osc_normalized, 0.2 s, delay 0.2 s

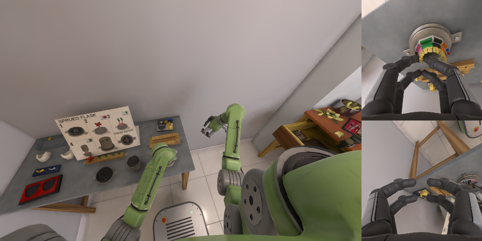R 510 -277 142, 32 32 -89, -76 65 -4, 19, tips 19 -17 130, 18 17 131, -18 17 131, -18 -17 131. L 439 -30 54, 38 -16 -91, 41 91 0, 6, tips 18 10 147, 18 -12 146, -18 -7 146, -18 7 146. Base. Camera 107 -19 779, 62 -15 -77, -23 -97 0

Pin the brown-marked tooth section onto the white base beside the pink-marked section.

[-0.003, 0.001, 0.001, 0.000, 0.000, 0.000, 0.70, 0.000, 0.000, 0.000, 0.000, 0.000, 0.000, 0.000, 0.000, 0.000, 0.000, 0.000, 0.000, 0.015, 0.008, 0.064, -0.015, -0.007, -0.069, 0.74, 0.000, 0.036, 0.001, 0.000, -0.031, 0.000, 0.000, -0.048, 0.001, 0.000, 0.048, 0.001, 0.000, 0.000, 0.000]
